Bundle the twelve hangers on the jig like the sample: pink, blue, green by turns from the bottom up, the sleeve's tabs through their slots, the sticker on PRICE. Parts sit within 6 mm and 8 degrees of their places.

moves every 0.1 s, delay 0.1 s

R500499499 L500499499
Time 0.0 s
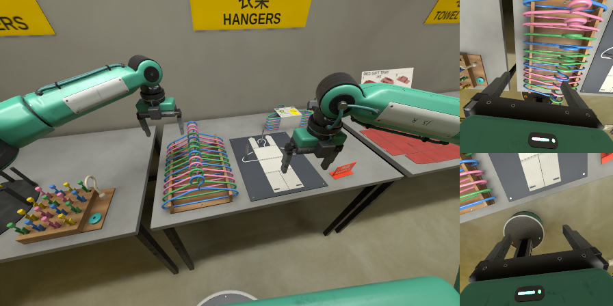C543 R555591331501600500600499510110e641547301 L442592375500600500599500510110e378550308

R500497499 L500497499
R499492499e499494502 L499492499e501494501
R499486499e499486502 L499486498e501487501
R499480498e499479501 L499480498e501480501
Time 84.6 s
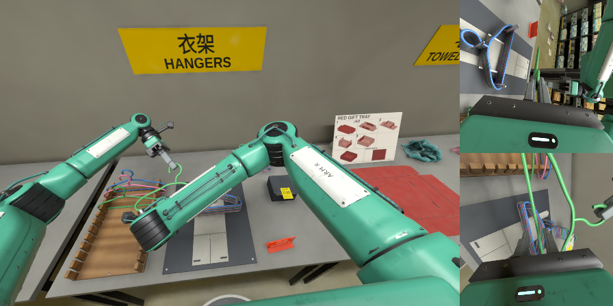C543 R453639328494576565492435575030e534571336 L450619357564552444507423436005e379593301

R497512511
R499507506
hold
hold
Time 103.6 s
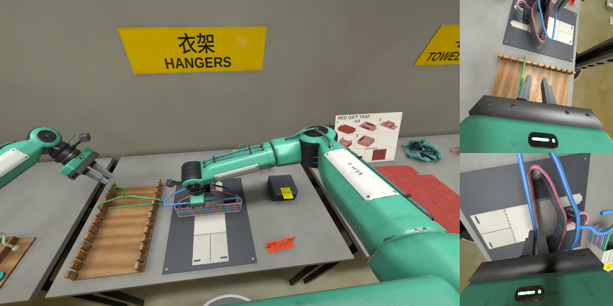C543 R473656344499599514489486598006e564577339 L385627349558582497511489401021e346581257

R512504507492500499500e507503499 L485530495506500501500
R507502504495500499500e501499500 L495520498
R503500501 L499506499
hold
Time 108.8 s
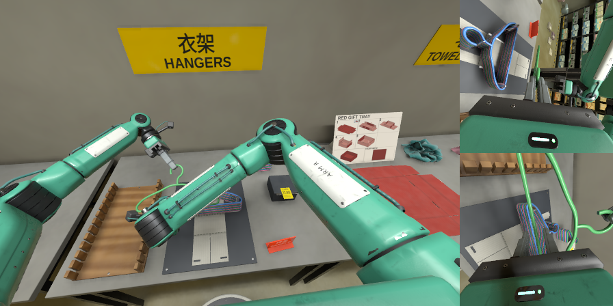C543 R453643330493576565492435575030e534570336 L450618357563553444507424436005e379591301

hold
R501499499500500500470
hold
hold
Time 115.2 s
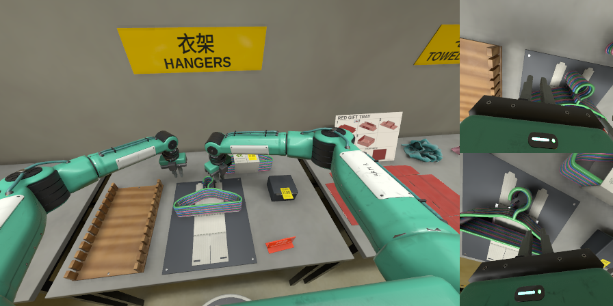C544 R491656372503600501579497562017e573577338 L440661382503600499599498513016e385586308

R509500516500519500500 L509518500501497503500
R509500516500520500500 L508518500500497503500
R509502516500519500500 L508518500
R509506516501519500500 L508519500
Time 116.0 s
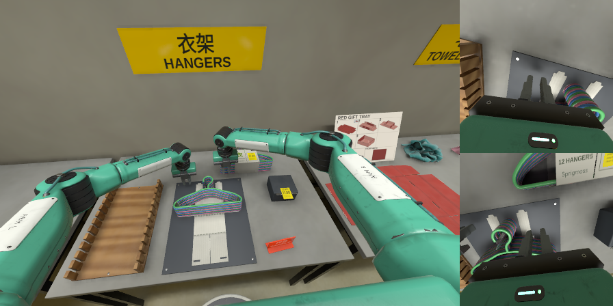C544 R498661387503600500599497510017e572581338 L446678383497600499598503519016e396594311

R501543503 L505513500
R499542499 L503509499
R499537499 L500507498
R499528498e484515495 L500505499
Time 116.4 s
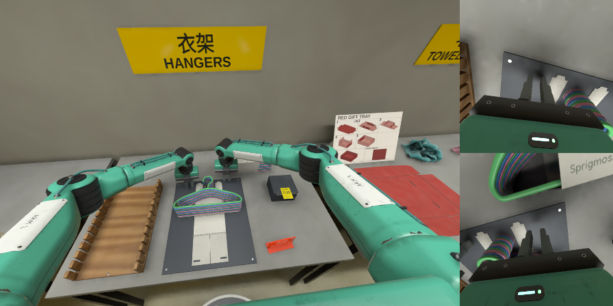C544 R498679389504600500600496502017e566592335 L448685383497600499598503519016e399597311

R500516499 L501503499
R500507499 L501502499
R501502499500501500500
hold
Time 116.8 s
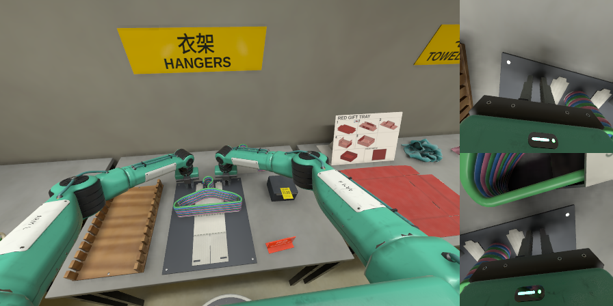C543 R498688389503600500600497503017e562596334 L448686383497600499598503519016e400598312

hold
R499500498 L506500499
R496500498 L512499499500499501500
R494499497 L514499500
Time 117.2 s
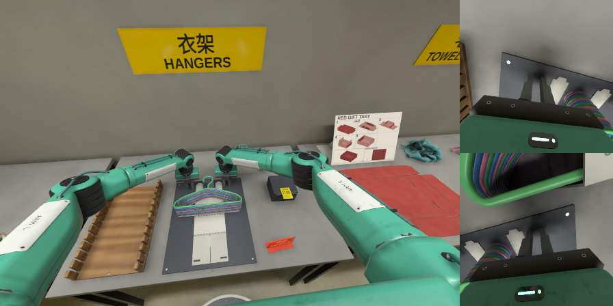C543 R498688389503600500600497502016e562596334 L448686384497600499598503519016e400598312

R493500497 L510499500500500500500
R495500498
R496499498
R497498498 L503498499
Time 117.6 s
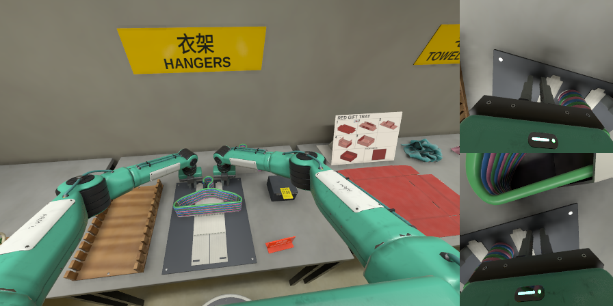C543 R496687389504600500600496501016e560596334 L452686384496600499598504520016e403598313

R497497498 L503496499
R497495498500499501500 L502494499
R497492498500498501500 L503493499500502499500
R497490497500496501500 L503491499500504499500
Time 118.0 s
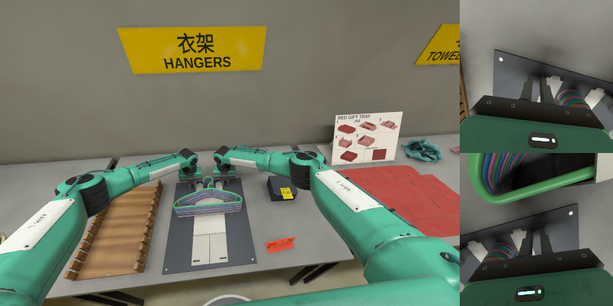C544 R496687388504600500600496502016e560596333 L452685383496600499598504520015e402598312

R497490497500493501500 L504490499500507499500
R497489497500491501500 L503489498501509499500
R498487496500489501500 L503487497501511499500
R499485494500487501500 L503485495500513499500
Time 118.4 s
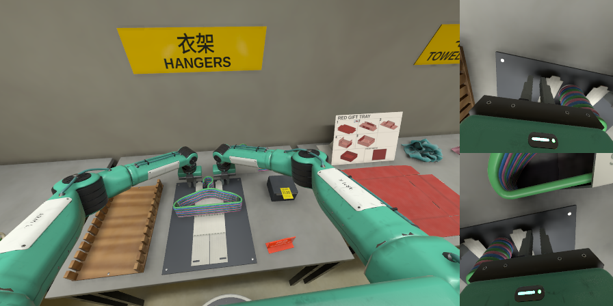C544 R496684388505600501599495511016e562594334 L452683383496600500599504511015e401597312

R499483492500486501500 L504483494500514499500e495490502
R499482489500491501500e507489504 L504482491500509499500
R499481486 L504481488
R499482484 L505482486
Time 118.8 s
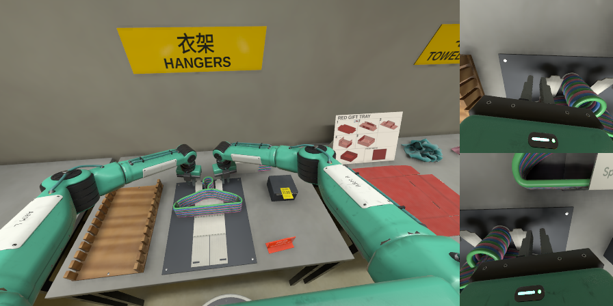C544 R497678386505600502596495527016e566590335 L452677381496600500600504494015e397592312

R499483483499499501500 L505483485
R499486483 L505486484
R499488484 L505488485
R499491486 L505491487
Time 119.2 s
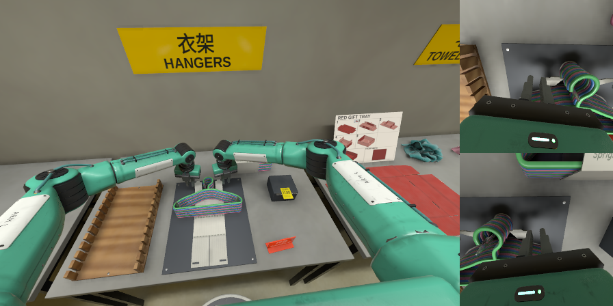C544 R497672380505600501596495527016e572586336 L453671375496600501600504494015e392590310

R498493489 L504493490
R498496492 L504496494
R499498495 L503497496
R503499498 L498498498
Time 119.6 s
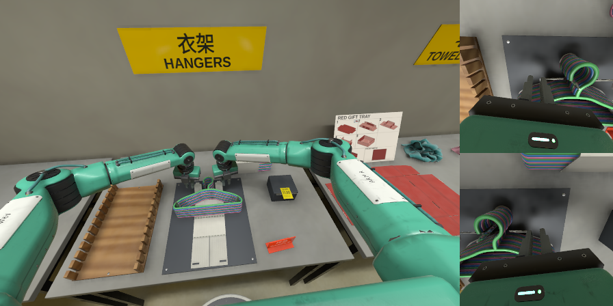C544 R497670377504600501596495527016e574585336 L453668371496600501600504494015e389589309

R508499499 L493499498
L493499499
R503499500
R501499499
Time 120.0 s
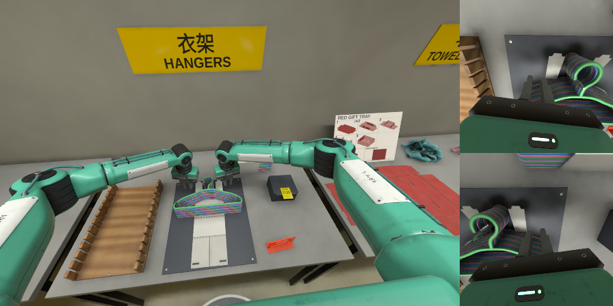C544 R499670376504600501596496528017e577585336 L451668371497600500600503494016e387589308

L500499499
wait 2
R500498499
L500500499
hold
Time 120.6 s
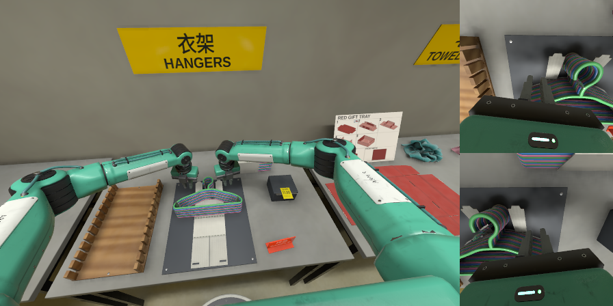C544 R499670376504600501596496528017e577585336 L451668371497600500600503494016e387589308

hold
hold
R501486498500503500500 L500485498500497500500
R501472495500507500500e506485503 L500471496500494500500e495486501
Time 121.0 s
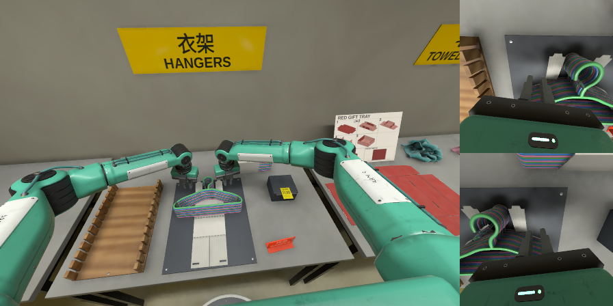C544 R499669376504600501596496527017e577585336 L451668371497600500600503494016e387589308

R503465484500508500500e513481502 L501463485500493500500e489482499
R505469471500507500500e518485500 L502467471500494501500e484486493
R506480459e520492497 L504479459500496500500e482493489
R506493452e518498496 L505492452500499500500e483499487
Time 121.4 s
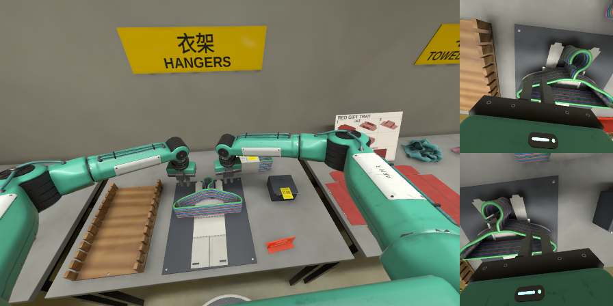C544 R501656368503600501599497517017e582578337 L451654363496600500600504504016e382583307

R507501448500499500500e516503496 L505500449e484503486
R507502448e514504496 L506501448499501500500e486504487
R506502449499499500500e511505496 L506502448499501500500e488505488
R506504451e508507496 L506504450e490506489
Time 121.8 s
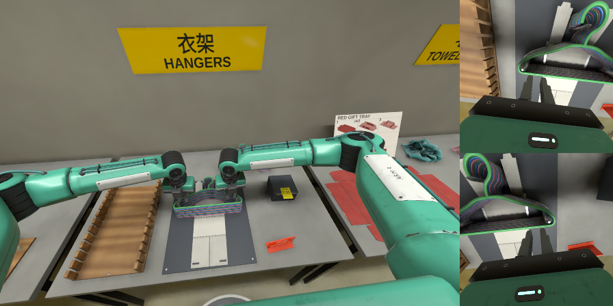C543 R503656347503600501598497518017e590578335 L453654341496600500600504503016e374583301

R506514456500499499500e504512496 L505513455500501500500e493510490
R505524464e500517496 L504524463
R502534477499499500500e497520496 L503534477499501500500
R501539490 L501539489
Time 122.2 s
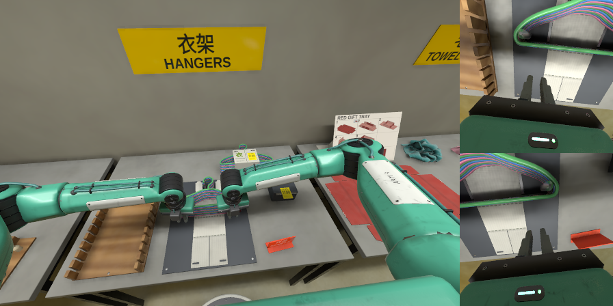C543 R505663330503600501598496519017e592583334 L455662325496600500600504502016e370587296

R501541497 L501541496
R500540499 L500540498
R500535499 L500535498
R500528499 L500529499
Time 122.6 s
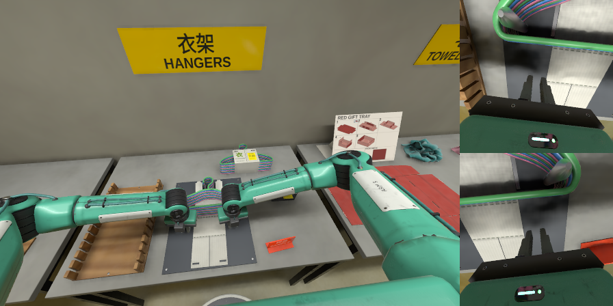C543 R505681328503600500598497519017e590592331 L455679323496600499600504502016e373596294

R500518500 L501519499e505507501
R500511499 L501511499
R501504500
L500502500
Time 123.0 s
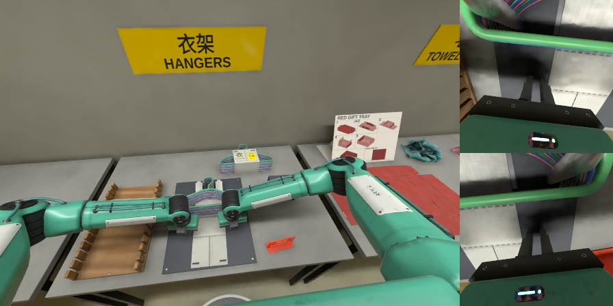C543 R505688329503600501598497519017e589598330 L455686323496600500600504502016e375600294

hold
hold
R496502496500501499500e493500502 L502500498500501500500
R491501493 L504499498
R488500493500501500500 L507499498
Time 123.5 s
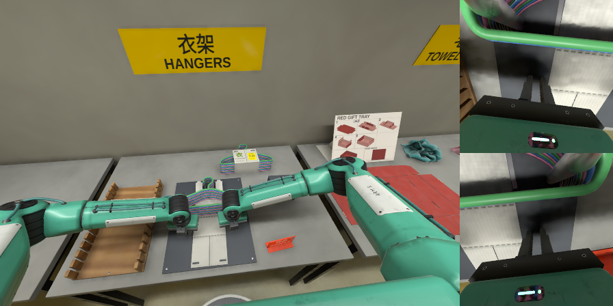C543 R504688329503600501598497519015e588597330 L455686323497600500600503501016e374600294

R489500494 L507499498
hold
L502499499
R497499498 L502498500
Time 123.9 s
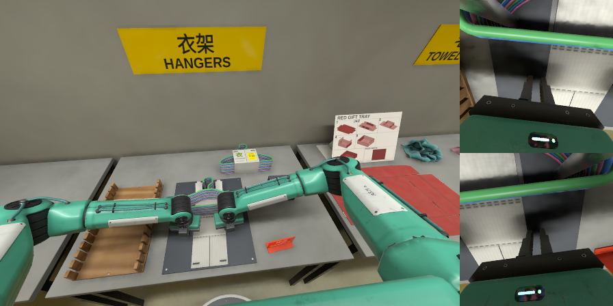C543 R501688327504600501598496517015e585598330 L457686322496600500600504501016e376600295

R497497498 L502496500
R497496499 L502494501
R498494500500501501500 L502493501500499500500
R498492501500504501500 L503491502500496499500
